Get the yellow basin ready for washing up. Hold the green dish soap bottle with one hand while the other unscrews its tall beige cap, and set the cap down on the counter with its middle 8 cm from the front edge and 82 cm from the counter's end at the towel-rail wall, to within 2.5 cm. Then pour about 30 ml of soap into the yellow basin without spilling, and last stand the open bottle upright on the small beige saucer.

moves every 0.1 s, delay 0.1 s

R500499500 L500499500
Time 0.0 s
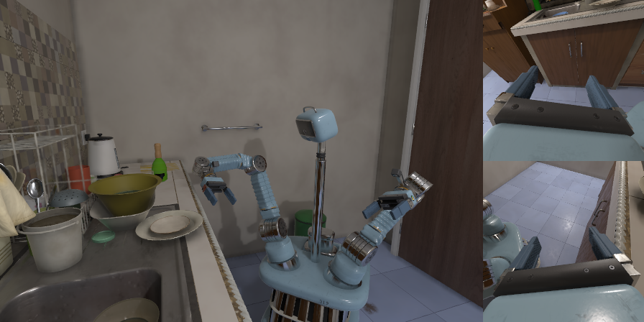C512 R483598498551549429430476433094e517579586 L609590445418529451461535585094e693606537

R500496500 L500496500
R500490500e500491500 L500490500e500491500
R501482501e500482501 L500482500e500483500
R501475501e500477500 L501475500e500477500
R500472501e500478499 L501472501e499477500
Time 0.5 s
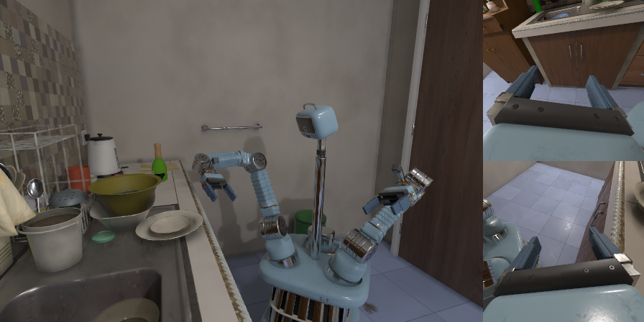C512 R483592498551549429430476433094e517573586 L609583445418529451461535585094e693600537

R500473500e499478499 L500473501e499477500
R500477500e500478500 L500477500e500478500
R500477500e500478500 L500478500e500478500
R500477500e500478500 L500478501e500478500
R500480500e500478501 L500480501e501480501
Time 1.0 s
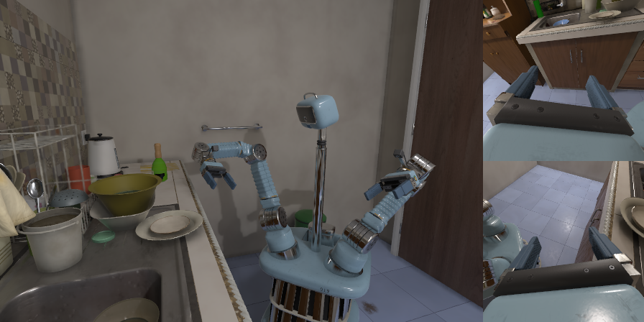C512 R483579498551549429430476433094e517562586 L609571445418529451461535585094e693588537

R500487500e501481501 L500486500e502484501
hold
hold
hold
hold
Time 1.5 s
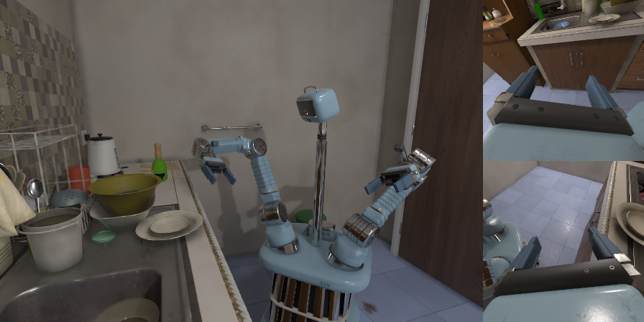C512 R483576498551549429430476433094e517557586 L609568445418529451461535585094e693584537

hold
R497497505500503500500
R492497512499506499500
R484496522498511498500
R476496531498516498500
R469495541498522497500
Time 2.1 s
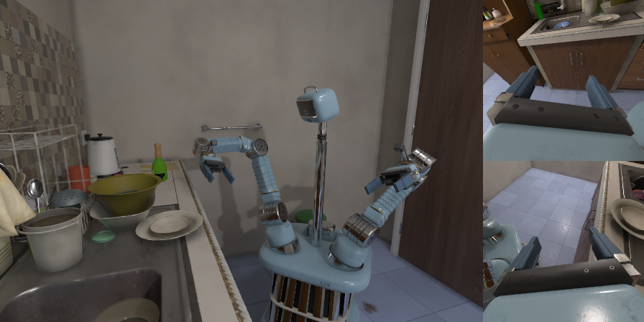C512 R478575504543546423422477442094e521558592 L609568445418529451461535585094e693584537

R464495547498525496500
R461494551497527496500
R461494551497527496500
R461494552497527497500
R461494552498527497500
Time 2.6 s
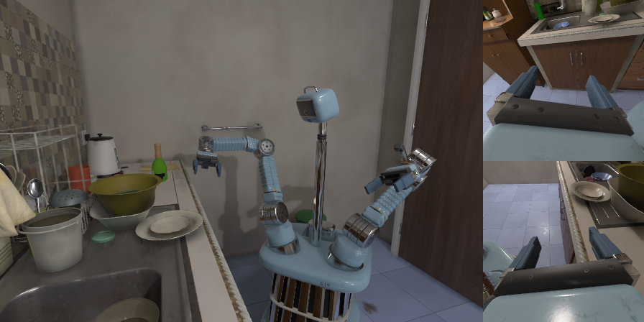C512 R458573529507540409403481484094e532560600 L609568445418529451461535585094e693584537

R461494553498527496500
R460495554497527496500
R460495554497527496500
R460495554497527496500
R460495554497528496500
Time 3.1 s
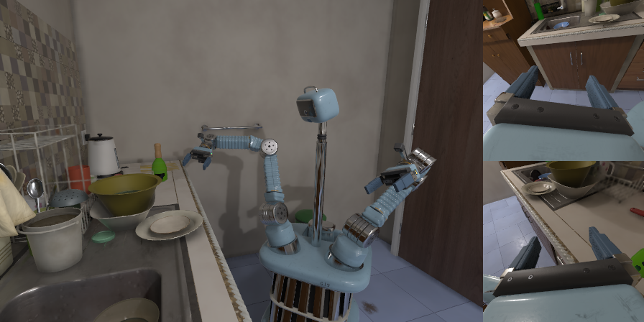C512 R438571557467537413406489531094e536559599 L609568445418529451461535585094e693584537

R460497553498528497500
R460498550498528497500
R462501544497527496500
R466505530497524496500
R472509514498520497500
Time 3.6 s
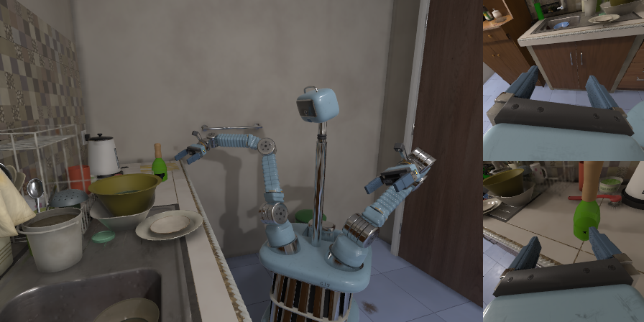C512 R418571583432537436431498572094e532557593 L609568445418529451461535585094e693584537

R480510502499515499500
R488508497500510499500
hold
R498501498
hold
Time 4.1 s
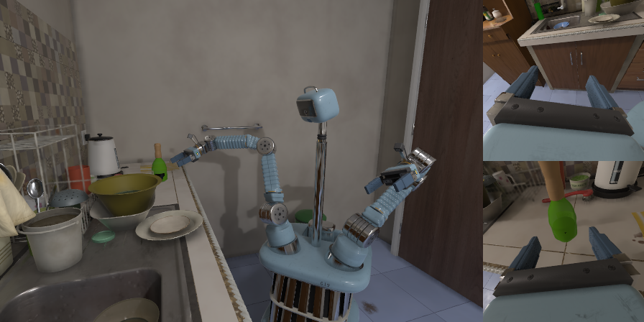C512 R410575584422538450446500584094e532556591 L609568445418529451461535585094e693584537

hold
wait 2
R500498499
R500497499
hold
hold
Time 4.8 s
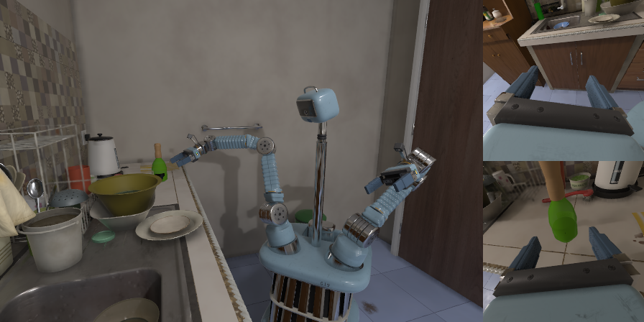C512 R410575584422538450446500584094e532556591 L609568445418529451461535585094e693584537

hold
R496502497
R491505494
R482510488
R475513484
R470515480 L500499500
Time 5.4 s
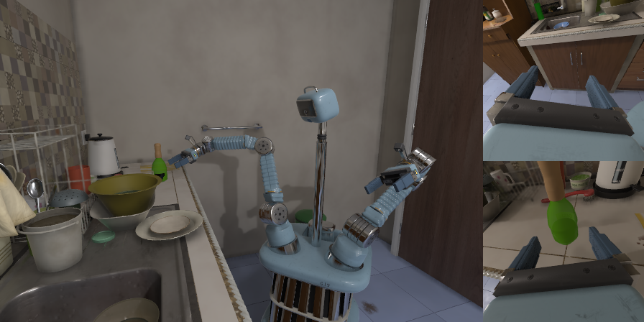C512 R405578580422538450445500584094e526556589 L609568445418529451461535585094e693584537

R469515480
R472512482
R478509486
R485505491
R490504493
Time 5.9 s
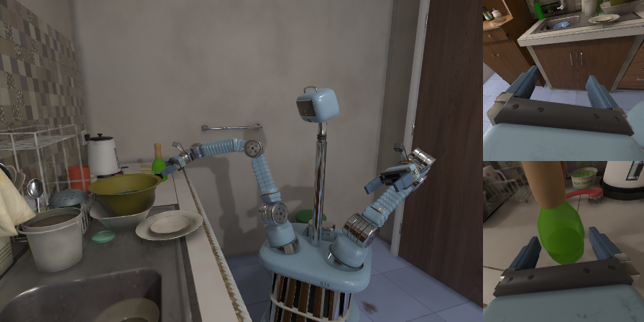C512 R391585571423538450445500584094e514557582 L609568445418529451461535585094e693584537

R495501496
R498499499
hold
R501499500500500500492
hold
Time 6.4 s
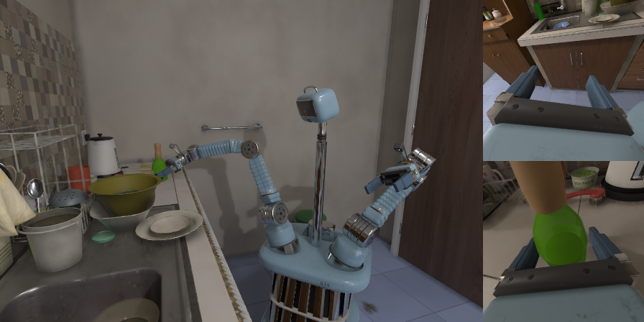C512 R389586570422538450446500584094e512557581 L609568445418529451461535585094e693584537

hold
R500498500500500501492
hold
R500498500500500500492
hold
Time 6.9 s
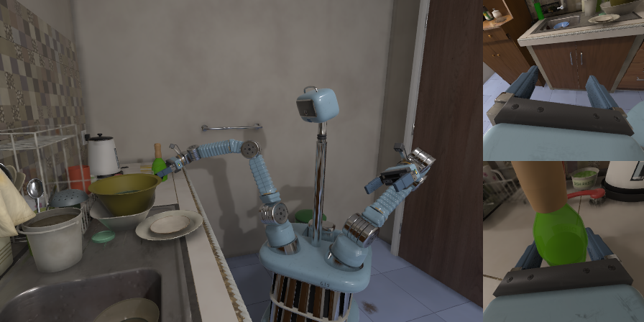C512 R389586570422537450446500584077e512557581 L609568445418529451461535585094e693584537

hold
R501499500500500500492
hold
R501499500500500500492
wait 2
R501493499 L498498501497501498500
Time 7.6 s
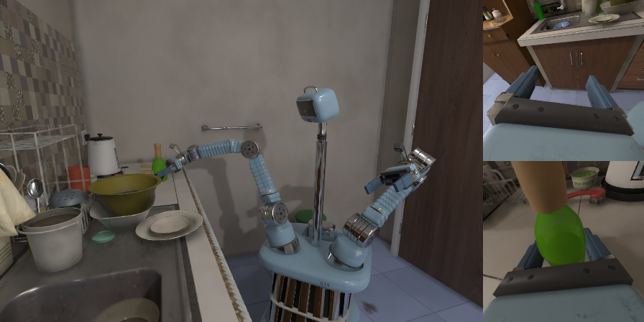C512 R389586570422538450446500584073e512557581 L609568445418529451461535585094e693584537

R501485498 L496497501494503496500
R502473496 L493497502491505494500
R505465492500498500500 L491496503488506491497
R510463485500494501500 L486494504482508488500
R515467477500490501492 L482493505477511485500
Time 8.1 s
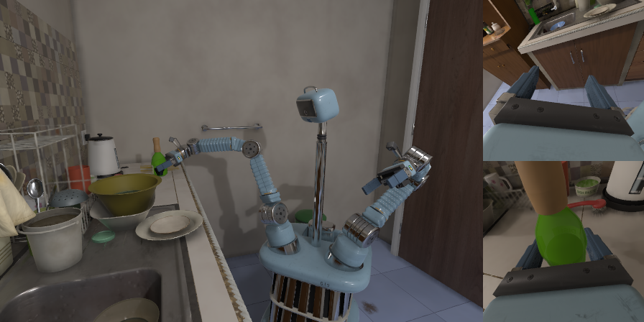C512 R391573566424538447443499582077e514556582 L604566447418531452475556579091e694583533

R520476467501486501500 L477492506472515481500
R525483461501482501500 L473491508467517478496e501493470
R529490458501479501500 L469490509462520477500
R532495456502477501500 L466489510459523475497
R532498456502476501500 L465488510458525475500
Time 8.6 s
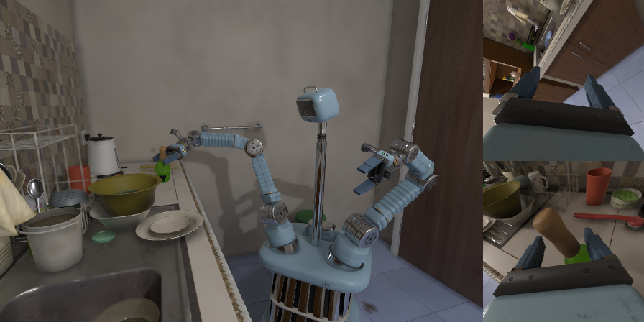C512 R404566547444538427420496560077e516556583 L589562450417537458525591532084e693578518

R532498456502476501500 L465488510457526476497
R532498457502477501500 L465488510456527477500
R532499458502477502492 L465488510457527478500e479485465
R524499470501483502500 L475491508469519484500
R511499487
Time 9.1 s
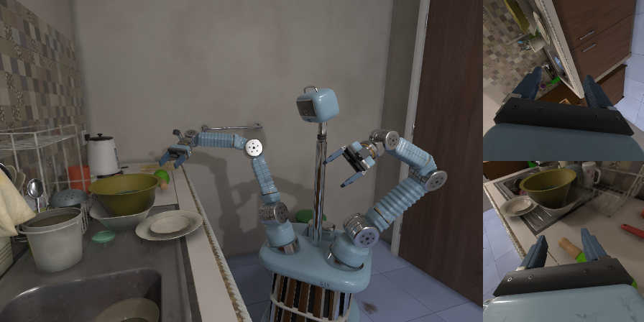C512 R419566526473540412404492526060e514557582 L572557455417545466556567451081e685571501

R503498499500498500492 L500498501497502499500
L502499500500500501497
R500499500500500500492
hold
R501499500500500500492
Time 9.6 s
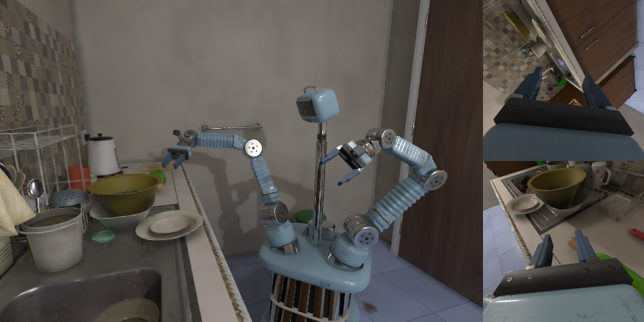C512 R420566526475540412403492524044e513557581 L572557455417544466556565449078e685571501

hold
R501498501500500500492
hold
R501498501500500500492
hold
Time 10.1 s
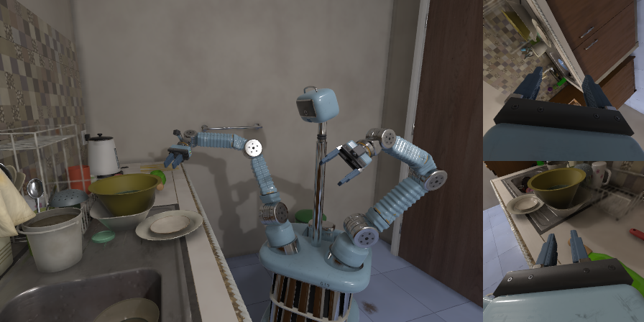C512 R420566526475540412403492524020e513557581 L572557455417544466556565449078e685571501

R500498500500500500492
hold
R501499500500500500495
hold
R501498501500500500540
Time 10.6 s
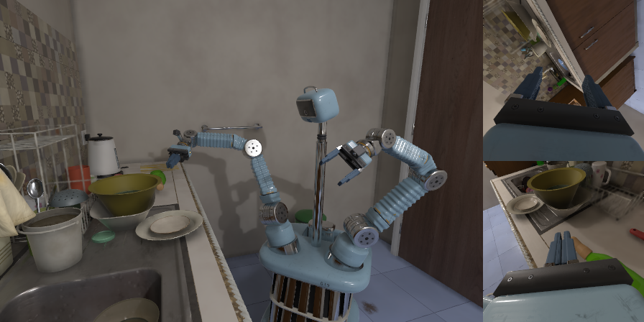C512 R420566526475540412403492524005e513557581 L572557455417544466556565449078e685571501

R500498501502500501540
R499499502505500502537
R498501504510499502500
R497502506514498503514
R496502507519498504500
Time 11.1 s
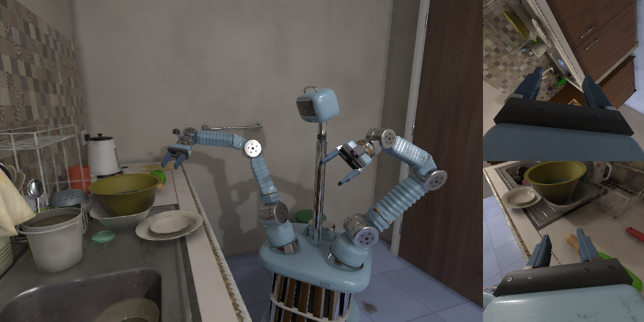C512 R419566527475550417403486521056e511557579 L572557455417544466556565449078e685571501

R495502509523498505507
R494503511526498506500
R493503512526498506506
R494502512526497506500
R494502512527497506507
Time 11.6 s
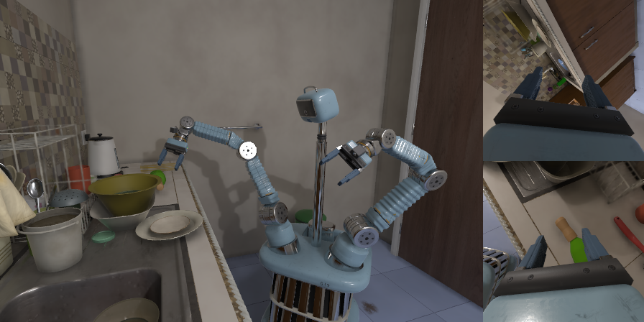C512 R416569533471578445405470507069e504558570 L572557455417544466556565449078e685571501

R493501513527497506500
R493500513527498506506
R493500513527498506500
R493500513527498506506
R493499513526497505500
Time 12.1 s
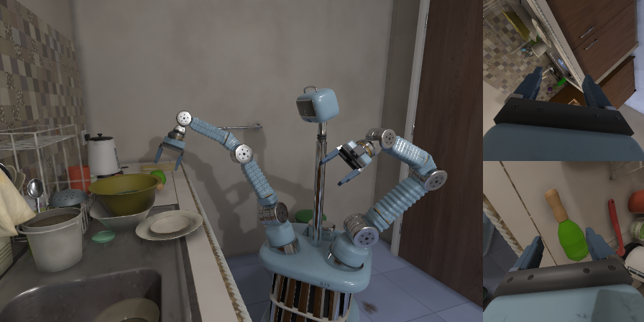C512 R412570539463592486409461486088e499560561 L572557455417544466556565449078e685571501

R493498513526497505504
R494498512523498505500
R495497510519498505500
R497497508514499504500
R498498505510499502500
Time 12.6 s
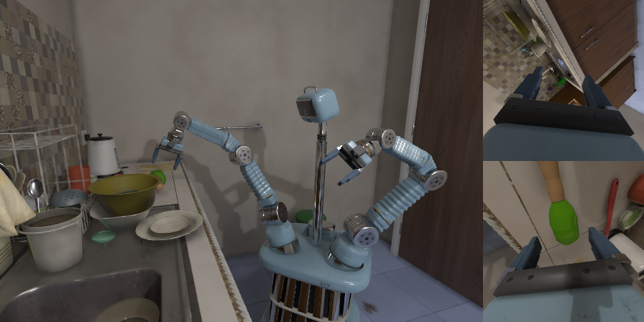C512 R408569545455587518414462467092e499560557 L572557455417544466556565449078e685571501

R499498503505500501500
hold
hold
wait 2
R501499501
R502499502
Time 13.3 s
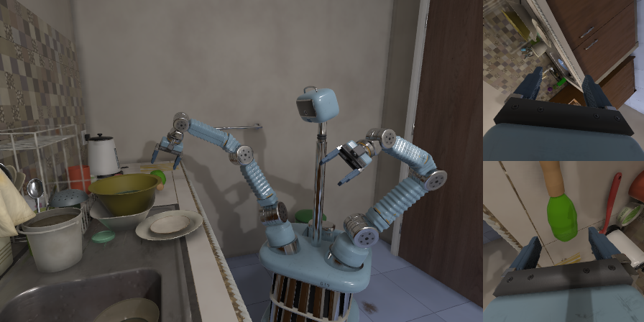C512 R408569545454586522414463466092e499560556 L572557455417544466556566449078e685571501

hold
hold
hold
R498502502501500499500
R495508503501500497500
R489517505502500495500
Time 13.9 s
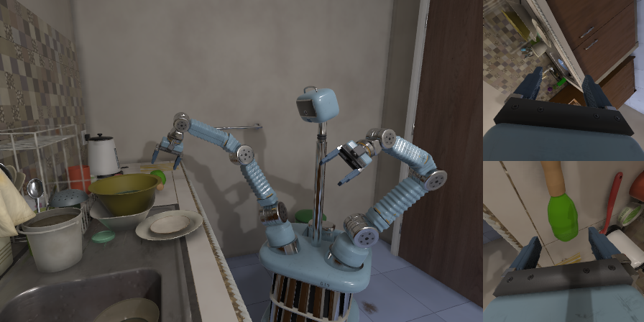C512 R407570546455586523413464465092e498560555 L572557455417544466556566449078e685571501

R484525507503500493500
R483529508503500492500
R485530509503500492500
R489525509502500495500
R492520507501500497500
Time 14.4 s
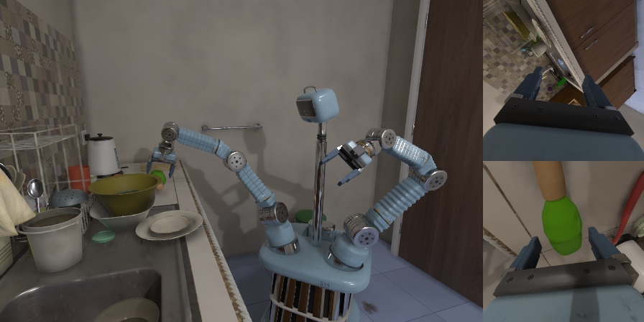C512 R399584549466590527410477464092e489566550 L572557455417544466556565449078e685571501

R495514505
R497510504500500499500
R499504502
hold
hold
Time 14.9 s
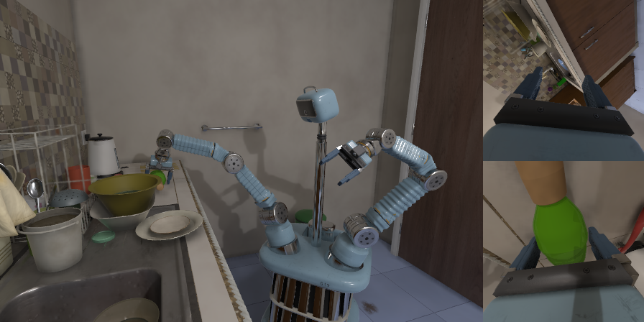C512 R397591551468591527409479464092e488567551 L572557455417544466556565449078e685571501

R501498501500500500492
hold
hold
R501498500500500500492
hold
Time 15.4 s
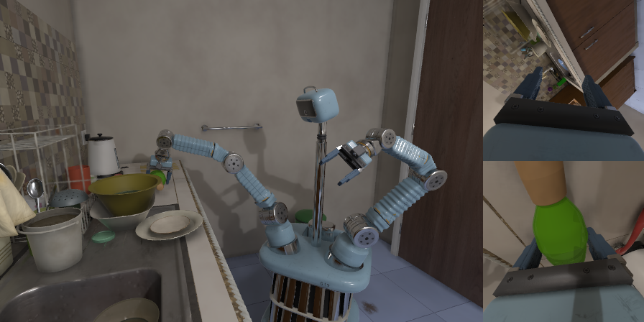C512 R397591551469591527409480464077e488567551 L572557455417544466556565449078e685571501

R501498500500500500492
hold
hold
hold
R501499501500500501492
hold
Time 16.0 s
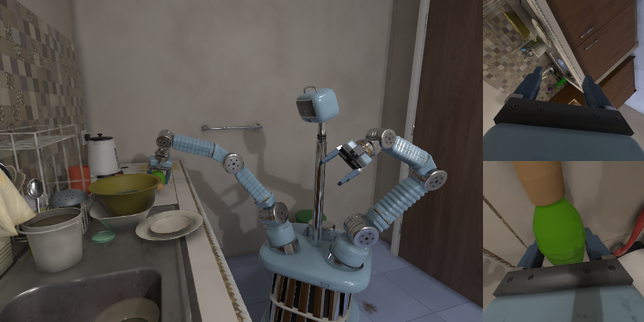C512 R397591551468591528409479464073e488567551 L572557455417544466556565449078e685571501

hold
hold
R504494499499498499500 L499498501497502499500
R507488497497496498500 L496497502495504498500
R513478494494493498500 L493496503491506496500
